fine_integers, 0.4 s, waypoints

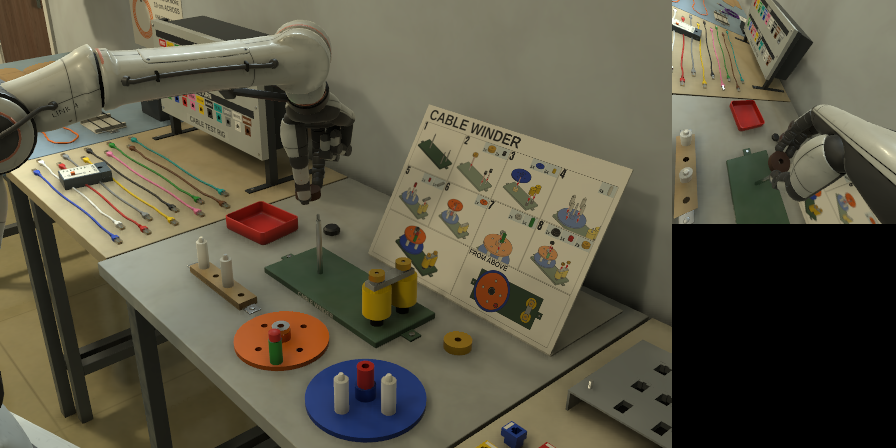R 626 -198 180, 1 1 -100, 91 41 1, 34, tips 21 39 176, 34 94 178, 8 94 177, -14 60 80, -31 59 73. Base. Camera -357 -873 700, 76 48 -45, 52 -85 -2
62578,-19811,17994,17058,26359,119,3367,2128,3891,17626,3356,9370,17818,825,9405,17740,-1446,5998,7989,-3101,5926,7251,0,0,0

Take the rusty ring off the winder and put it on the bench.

62388,-5854,11171,17397,26148,69,1870,2356,6357,16925,3175,8104,17491,886,8390,17331,-1478,6039,7943,-3012,5874,7280,-11,2,-2
